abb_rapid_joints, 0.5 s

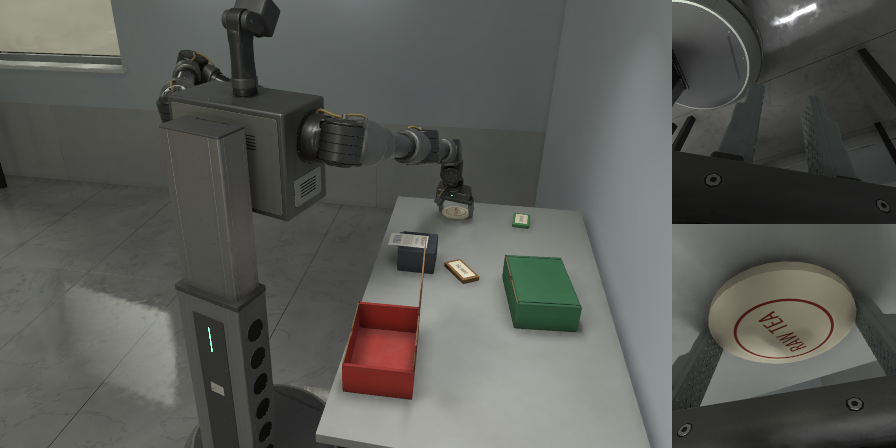R joints 73 13 -106 21 -44 5 106, 762 -316 17, 40 1 -92, -2 100 0, 99. L joints 100 42 -116 130 -65 -6 66, 400 246 152, 0 -10 -99, 95 -32 3, 30. Torso joints 793. Base. Camera -1044 -930 935, 76 47 -46, 52 -85 -2
T_ROB_R: MoveAbsJ [73.1,12.6,-105.8,21.3,-44.0,5.5,105.9], vmax, fine, tool0;
T_ROB_R: g_MoveTo 99.2;
T_ROB_L: MoveAbsJ [99.6,42.0,-115.5,130.1,-64.9,-6.1,65.7], vmax, fine, tool0;
T_ROB_L: g_MoveTo 30.0;
Set_torso [793.1];
Set_base [0.0,0.0,0.0];

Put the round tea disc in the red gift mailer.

T_ROB_R: MoveAbsJ [80.7,21.0,-103.9,41.6,-50.0,-2.2,112.6], vmax, fine, tool0;
T_ROB_R: g_MoveTo 94.9;
T_ROB_L: MoveAbsJ [99.4,42.1,-115.6,130.0,-64.7,-6.4,65.5], vmax, fine, tool0;
Set_torso [795.2];
Set_base [0.2,0.0,0.0];
